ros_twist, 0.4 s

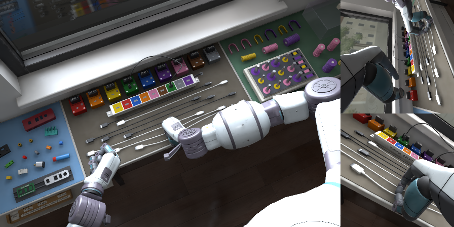R 523 -3 2, -1 6 -100, 100 3 -1, 0, tips 24 49 134, 28 66 136, 9 54 92. L 512 272 183, 73 21 -66, -40 90 -16, 13, tips 21 -34 154, 23 -82 155, 9 -54 93. Base. Camera 148 151 1299, 34 -14 -93, -39 -92 0

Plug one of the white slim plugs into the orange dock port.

right_twist: {linear: {x: 0.007, y: -0.087, z: 0.127}, angular: {x: 0.00, y: -0.01, z: 0.15}}
right_gripper: {position: 0.000}
right_thumb: {thumb_x: 0.002, thumb_y: 0.007, thumb_z: -0.006}
right_index: {index_x: 0.002, index_y: -0.010, index_z: -0.006}
right_middle: {middle_x: 0.000, middle_y: 0.001, middle_z: -0.010}
left_twist: {linear: {x: 0.000, y: 0.000, z: 0.000}, angular: {x: 0.00, y: 0.00, z: 0.00}}
left_gripper: {position: 0.013}
left_thumb: {thumb_x: 0.000, thumb_y: 0.000, thumb_z: 0.000}
left_index: {index_x: 0.000, index_y: 0.000, index_z: 0.000}
left_middle: {middle_x: 0.000, middle_y: 0.000, middle_z: 0.000}
cmd_vel: {linear: {x: 0.000, y: 0.000}, angular: {z: 0.000}}
